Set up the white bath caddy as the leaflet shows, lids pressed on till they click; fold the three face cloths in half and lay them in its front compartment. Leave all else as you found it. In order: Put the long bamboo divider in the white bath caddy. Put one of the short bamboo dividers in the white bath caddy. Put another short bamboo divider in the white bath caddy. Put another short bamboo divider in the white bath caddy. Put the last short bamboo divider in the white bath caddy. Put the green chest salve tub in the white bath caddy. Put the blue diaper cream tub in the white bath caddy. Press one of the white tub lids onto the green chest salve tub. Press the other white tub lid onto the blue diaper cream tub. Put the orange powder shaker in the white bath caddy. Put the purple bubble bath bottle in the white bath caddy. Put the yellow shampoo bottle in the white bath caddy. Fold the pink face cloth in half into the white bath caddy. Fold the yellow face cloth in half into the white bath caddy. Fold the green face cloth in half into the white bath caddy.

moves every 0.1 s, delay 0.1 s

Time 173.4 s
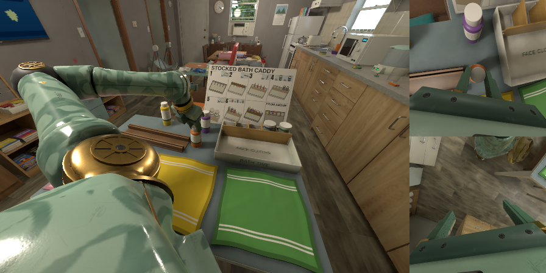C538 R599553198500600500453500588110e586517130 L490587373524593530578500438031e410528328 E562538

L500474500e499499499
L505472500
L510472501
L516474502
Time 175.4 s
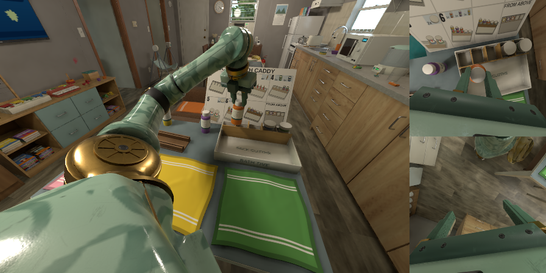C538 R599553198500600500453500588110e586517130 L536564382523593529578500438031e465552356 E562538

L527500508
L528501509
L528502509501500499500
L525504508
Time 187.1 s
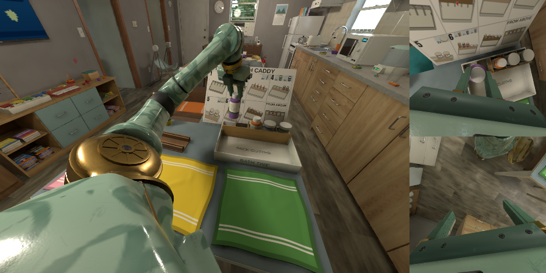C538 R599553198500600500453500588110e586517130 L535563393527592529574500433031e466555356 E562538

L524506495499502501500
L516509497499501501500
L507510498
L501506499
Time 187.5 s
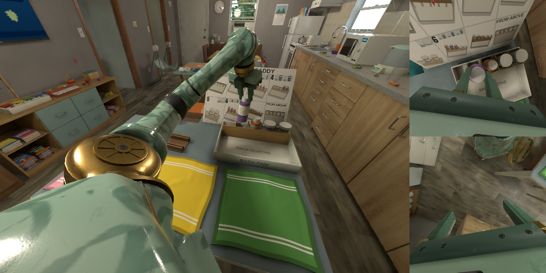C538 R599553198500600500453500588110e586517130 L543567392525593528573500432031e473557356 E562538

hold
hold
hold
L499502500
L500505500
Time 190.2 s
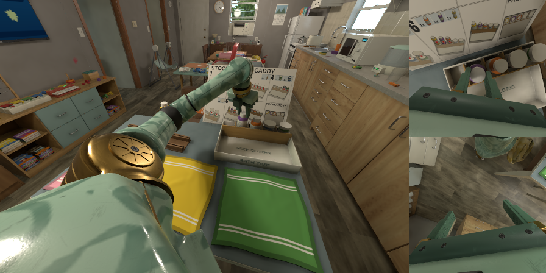C538 R599553198500600500453500588110e586517130 L543584392526593528573500432031e468566354 E562538

L500501500
L500501499
L499501499
L499501500
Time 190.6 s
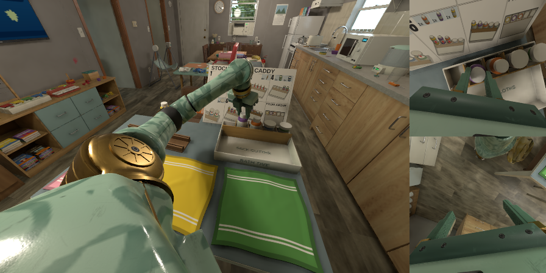C538 R599553198500600500453500588110e586517130 L543585392525593528573500432031e468566354 E562538

hold
L500501500
L500502500
L500499500
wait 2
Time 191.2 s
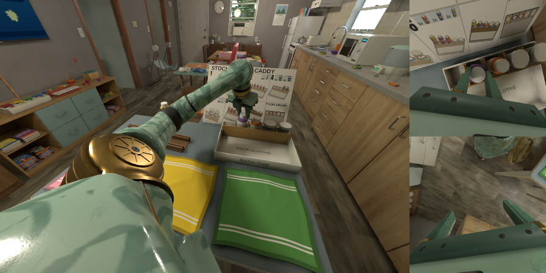C538 R599553198500600500453500588110e586517130 L543585392525593527573500432031e468566354 E562538

L499499499
hold
hold
L500500500500500500511
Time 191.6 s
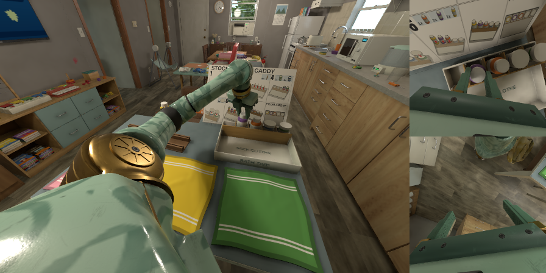C538 R599553198500600500453500588110e586517130 L543585392526593528573500432031e468566354 E562538

hold
hold
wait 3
L499491499
L498483499500500500505
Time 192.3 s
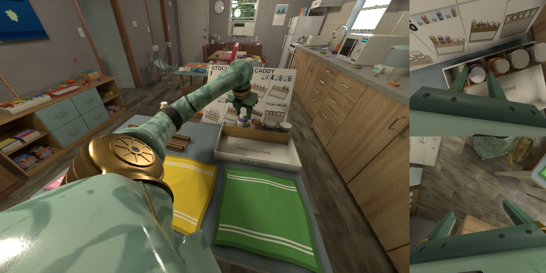C538 R599553198500600500453500588110e586517130 L543585392525593527573500432042e468565354 E562538

L495478498
L491476498500499500500
L482476499500498499500
L473479501500497499503
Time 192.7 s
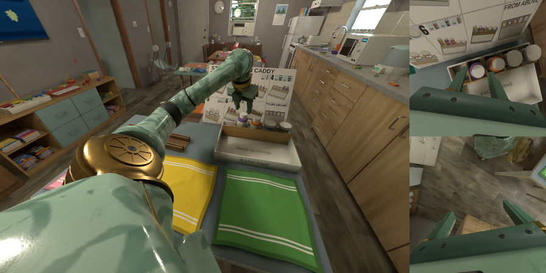C538 R599553198500600500453500588110e586517130 L540575392526593528574500432047e465560355 E562538

L468485503500497500500
L467489504500497500500
L468494505499495500500
L469497506499493501500
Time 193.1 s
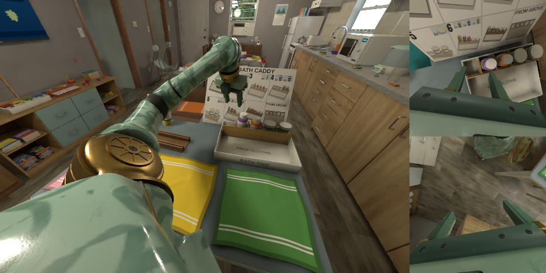C538 R599553198500600501453500588110e586517130 L526569393525592530577500436050e452553355 E562538

L469498506500493501500
L467498506500493500500
L467497506499494500500
L468497506499494500500
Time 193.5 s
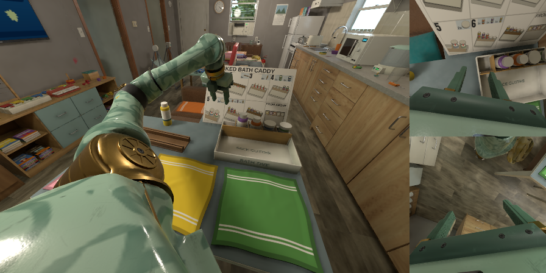C538 R599553198500600501453500588110e586517130 L512568396521592532584500445050e436538350 E562538

L468498507500493500500
L466498508500493500500
L466498508500493500500
L466499509500493500500
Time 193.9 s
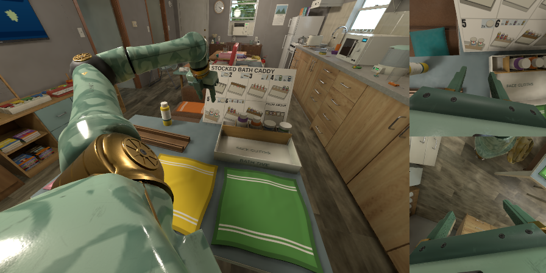C538 R599553198500600501453500588110e586517130 L498567399518592534589500454050e426524341 E562538

L467499509500494500500
L468499510500494500500
L468500510500493500500
L467500511500493500500
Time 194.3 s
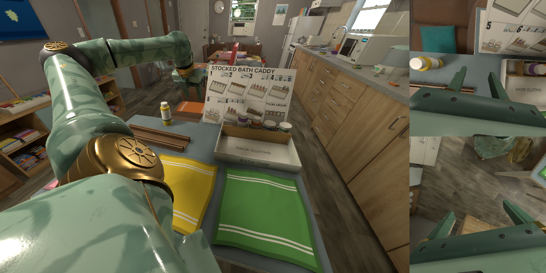C538 R599553198500600501453500588110e586517130 L485567403515592535592500462050e421520337 E562538

L466500511500494500500
L465500511499494501500
L465500511500494501500
L466501512500494500500
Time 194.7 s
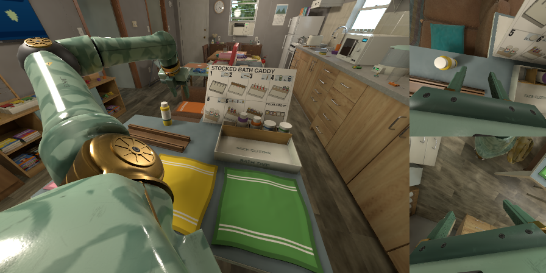C538 R599553198500600501453500588110e586517130 L470567408512592536596499471050e417518332 E562538

L468502511500494500500
L470503510500493501500
L473503509500494500500
L476505507500495500500
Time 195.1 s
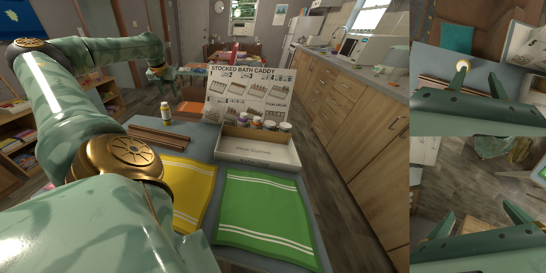C538 R599553198500600501453500588110e586517130 L454568413507593537598500482050e414519329 E562538

L483509505
L490512503
L496509501
L499503500
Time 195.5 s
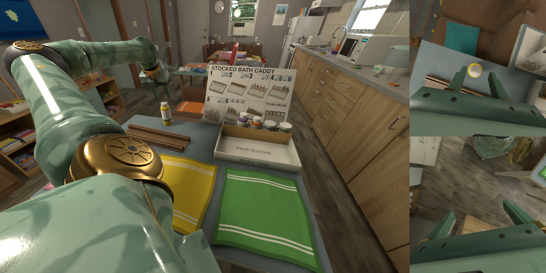C538 R599553198500600501453500588110e586517130 L448573415506593537599499485050e413520329 E562538

hold
hold
L500503501500499500500
L499506501
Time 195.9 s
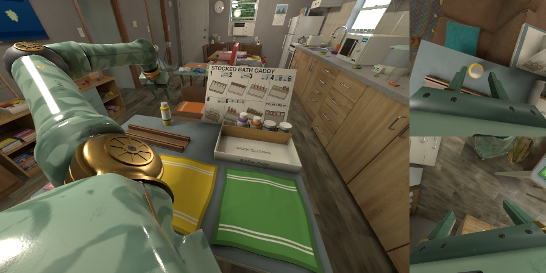C538 R599553198500600501453500588110e586517130 L448573416506593537599500485050e413520329 E562538

L499510501
L500512501500500500495
L500513500
L500513500
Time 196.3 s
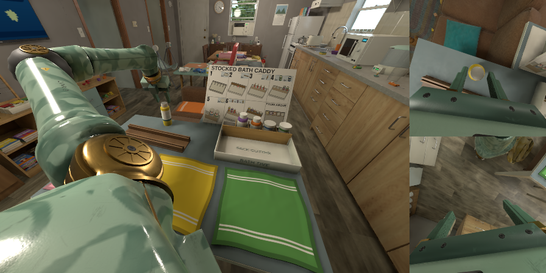C538 R599553198500600500453500588110e586517130 L448579416506593537599500486045e414522330 E562538

L500511500
L500507500
hold
L500501499
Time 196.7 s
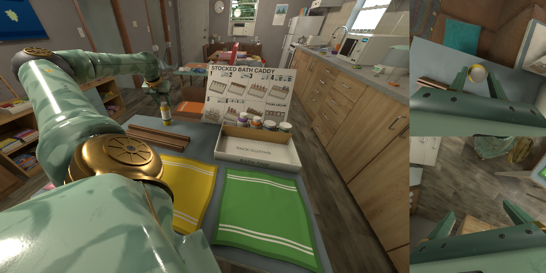C538 R599553198500600500453500588110e586517130 L448582416506593537599500486045e414522330 E562538

hold
hold
L499499500500500500475
hold
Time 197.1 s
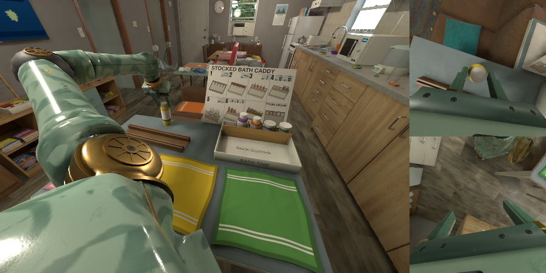C538 R599553198500600500453500588110e586517130 L448582416506593537599500486044e413522330 E562538

hold
hold
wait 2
L500494500
L500487500
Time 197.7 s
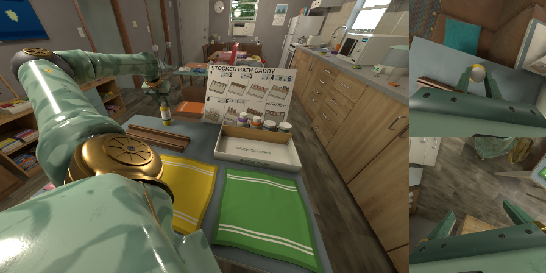C538 R599553198500600500453500588110e586517130 L448582416506593537599500485031e414522330 E562538

L500481499
L502478499501500500500
L506478498501503500500
L511480497501505500500
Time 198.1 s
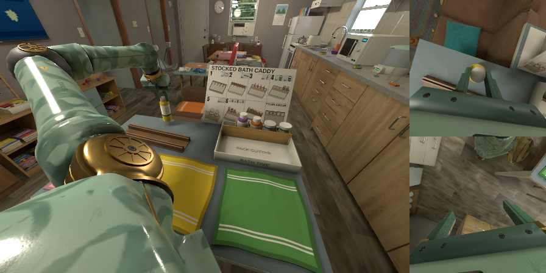C538 R599553198500600500453500588110e586517130 L449574416506592538599500485031e414521330 E562538

L516482495502505499500
L521484493502505499500
L524487493501506500500
L525489493501506500500
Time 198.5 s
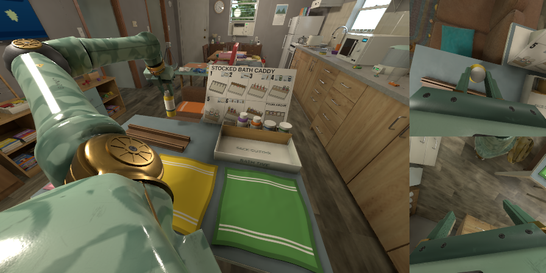C538 R599553198500600500453500588110e586517130 L458566413510592539597500476031e415519330 E562538

L524492493501506499500
L523494493501506499500
L522495493501506500500
L523496493500506500500
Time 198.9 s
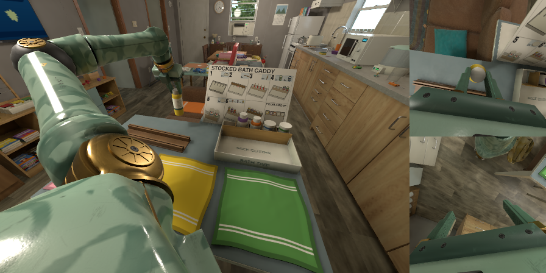C538 R599553198500600500453500588110e586517130 L469564410513591539594500467031e416519332 E562538

L523496493500506499500
L523496493501506499500
L524497493501506500500
L524497493500506500500
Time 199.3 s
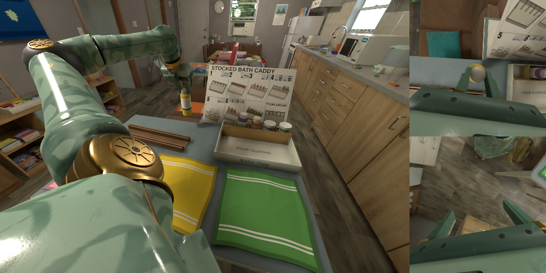C538 R599553198500600500453500588110e586517130 L478563408517591538591500460031e418519334 E562538

L524497493500506499500
L524497492500506499500
L525497492501506500500
L524498493501505500500
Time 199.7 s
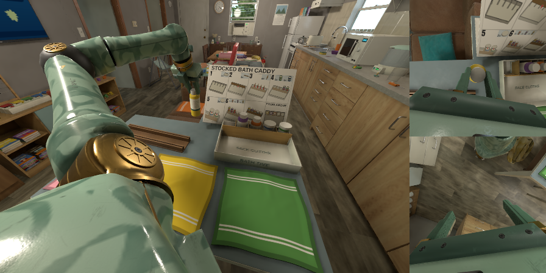C538 R599553198500600500453500588110e586517130 L490562404521591537587500450031e423522338 E562538

L525499493500506499500
L524498493500506499500
L524498493500506500500
L524499494500505501500e517518515
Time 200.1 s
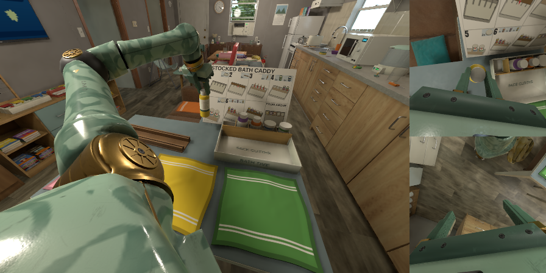C538 R599553198500600500453500588110e586517130 L500561402524591535583500444031e426524342 E562538

L525499494499505501500e521530518
L524499494499505500500e529546522
L522500495499504500500e539560520
L523500496499504501500e542548515
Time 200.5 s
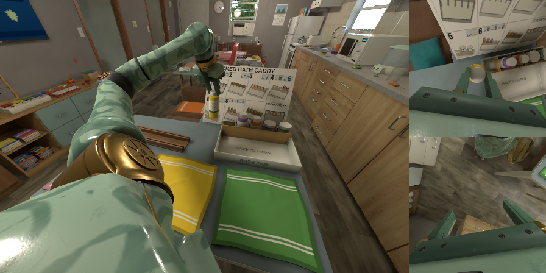C538 R599553198500600500453500588110e586517130 L511561399526592531578500437031e441545352 E562538

L524500495499504501500e538527510
L525498494499504501500
L524500494500504500500
L521502495500503500500
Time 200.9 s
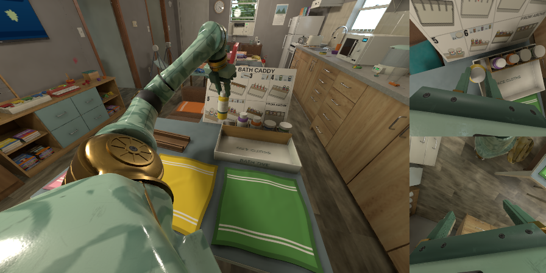C538 R599553198500600500453500588110e586517130 L522562397526592528574500432031e455553355 E562538

L516505496
L512505498
L506503498
hold
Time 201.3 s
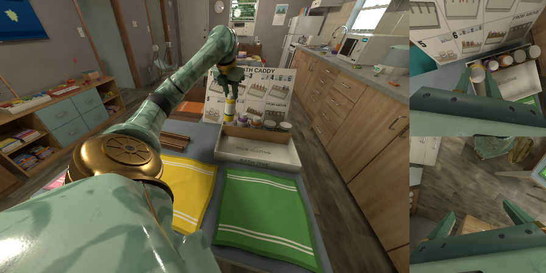C538 R599553198500600500453500588110e586517130 L528564396526593527573500431031e460555356 E562538

hold
hold
L500503500
L499507500
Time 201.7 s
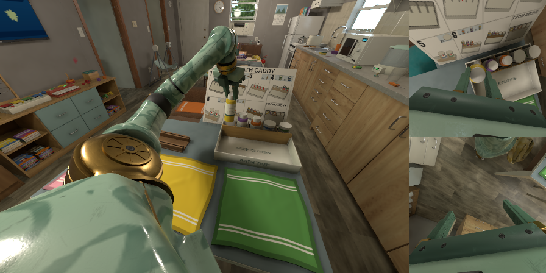C538 R599553198500600500453500588110e586517130 L528565396526593528573500432031e460556356 E562538

L499511500
L499513500
L499515500
L499515499
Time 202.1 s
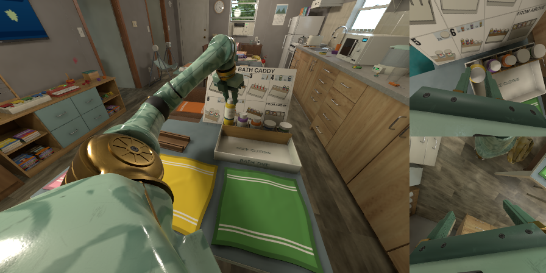C538 R599553198500600500453500588110e586517130 L528571396526592528573500432031e457558355 E562538

L500516499
L500515500
L499512500
L499508499
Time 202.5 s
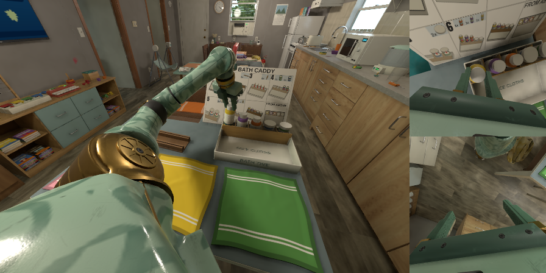C538 R599553198500600501453500588110e586517130 L528577396526593528573500432031e456561354 E562538

hold
hold
hold
L499500500
L499501500
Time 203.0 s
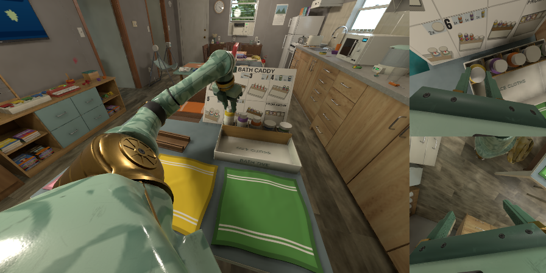C538 R599553198500600500453500588110e586517130 L528579396526593528573500432031e455561354 E562538

L500501499
L500501499e502504499
hold
L499501500
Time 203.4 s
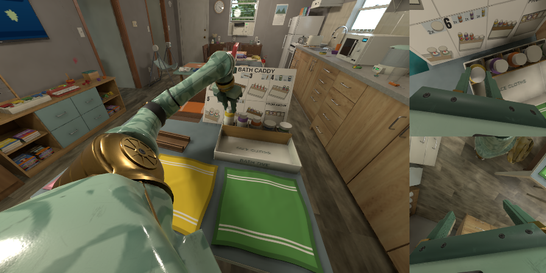C538 R599553198500600500453500588110e586517130 L528580396526593527573500432031e455563353 E562538

L500501500
L500501499
L500501499
L499501500
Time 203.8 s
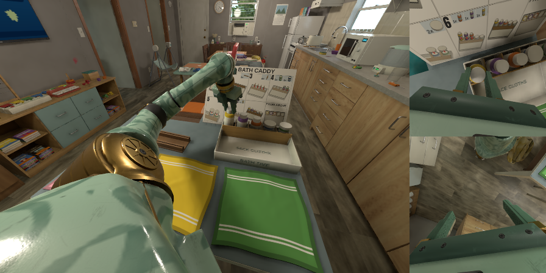C538 R599553198500600500453500588110e586517130 L528581396526593528573500432031e455563353 E562538

hold
L499501499
L500501499
L500502499
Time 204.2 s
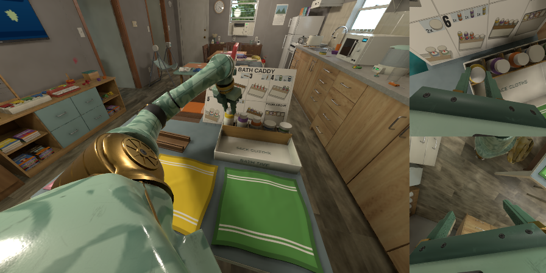C538 R599553198500600501453500588110e586517130 L528582396526592528573500432031e455564353 E562538

L500499500
hold
hold
hold
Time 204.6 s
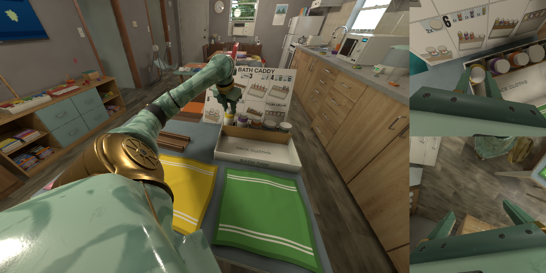C538 R599553198500600500453500588110e586517130 L528582396526593528573500432031e455563353 E562538

hold
hold
L500499499500500500511
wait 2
L499500500
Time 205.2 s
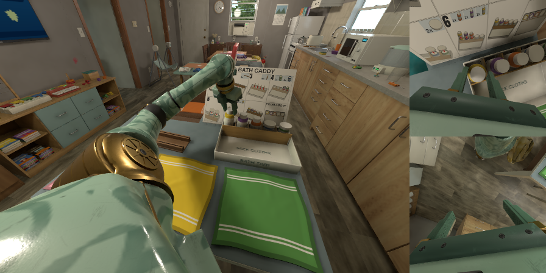C538 R599553198500600500453500588110e586517130 L528582396526593528573500432042e455563353 E562538

hold
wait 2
R500501504500503500500 L499492499
R500502509500506500494 L498484498500500500503
R500503514500508500500 L498481495
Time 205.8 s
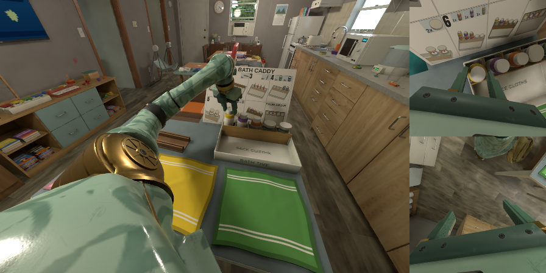C538 R600554200500600500456500590106e587517132 L528579396526593528573500432042e455562354 E562538

R499504518500511500497 L497481490
R498505520500512500500 L496485480
R498506520500512500496 L496490471
R497506520501512500500 L497495468499498501500
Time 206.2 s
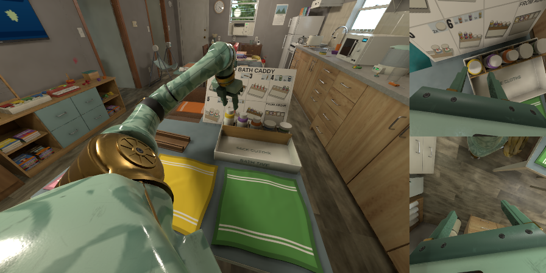C538 R599555206500600500469500595101e590516137 L527573391526592528573500432045e453558354 E562538

R497506520501512500496 L499498468498496501500
R496506520500512500500 L502502468497493501500
R495506521500512499497 L504505469497491501500
R494507521500513500500 L505506468496490502500
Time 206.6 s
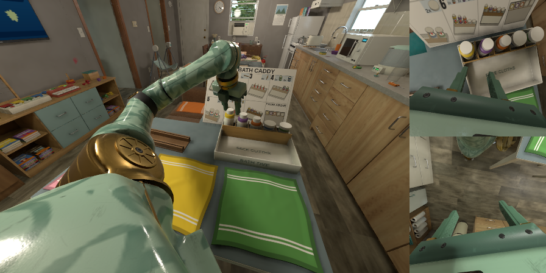C538 R598559217500600500490500599090e595517148 L527572376522593528578500438045e450553354 E562538

R494507520501512500496 L507507467496490502500
R494507520501512500500 L509508468497490502500
R493507519500512500496 L510509469497490502500
R492507520500512500500 L510509470496490501500
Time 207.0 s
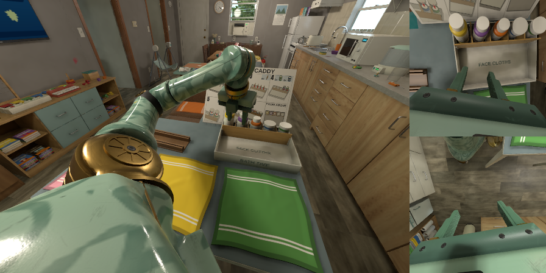C538 R595562226500600500509500600082e598518156 L530575362515595527587500451045e458553356 E562538

R492507520501512500496 L508508472496490501500
R491507520501512500500 L506507474497490502500
R491508520500512500496 L506506476497490502500
R491508520500512500500 L505505479496489501500
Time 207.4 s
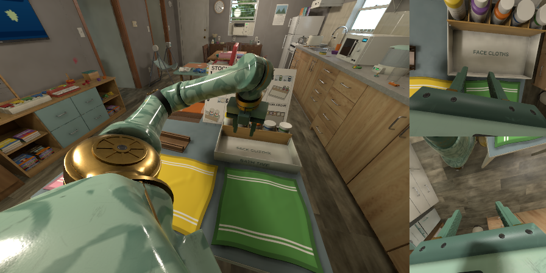C538 R592565235500600500527500596074e600519166 L534579350509596525594500465045e465552357 E562538

R490508520500512500497 L503504480496489500500e509490501
R489507520501512499500 L502503481496489500500e508490501
R487508520501512499496 L503503481495488499500
R487509520500512500500 L503504481495488499500
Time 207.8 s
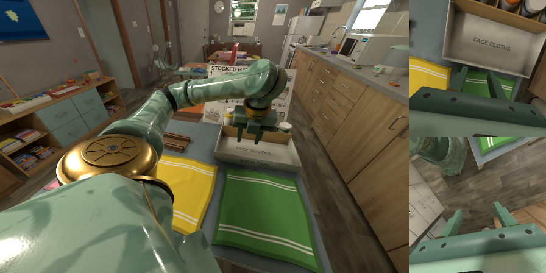C538 R588569244500600500545500589067e601522176 L536581341505598521598499482045e470549357 E562538

R486509521500512500496 L503503482496488500500
R484509521501512500500 L503502483496488500500
R483509521501512500496 L502503484496489500500
R483509521500512500500 L502503484495489500500
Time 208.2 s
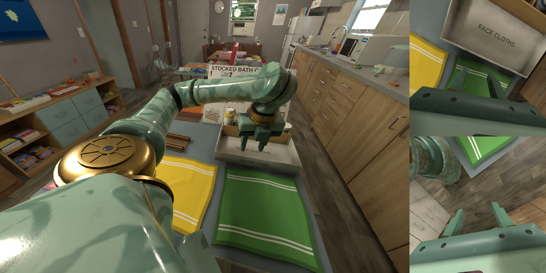C538 R581573253500600500561500579059e600525186 L537582333502599515600498500045e474547357 E562538

R482510521500512500497 L502503485495488499500
R481510521501512500500 L502502486496488499500
R481509521501512500496 L501501486496489500500
R480510521500512500500 L501501488496489500500
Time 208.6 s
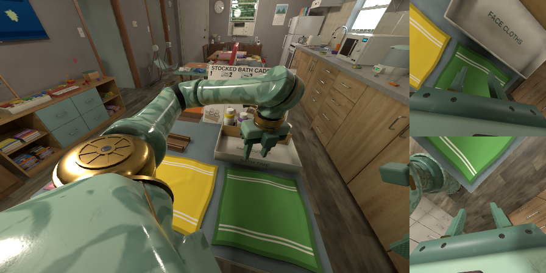C538 R573577263500600500575500566052e598528198 L538584327500600509598498518045e477546356 E562538

R478511522500512500496 L501502489496488500500
R478511522501512500500 L500501491496488500500
R478510521501512500500 L499501491496488499500
R482508517500510500500 L499500494497491499500
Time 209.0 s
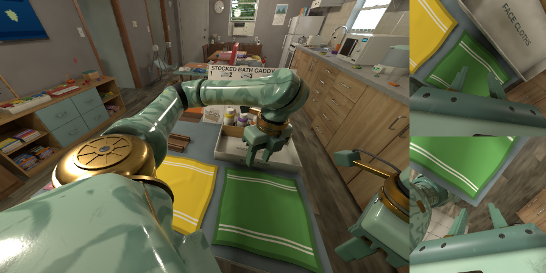C538 R564582273500600500586500551048e593532209 L539584322499600503593499536045e478546356 E562538

R487506512500507500500 L499500497498494500500
R493503505 L500499498
R498501501501500500497 L500499498499499500500
R499499500501500500497
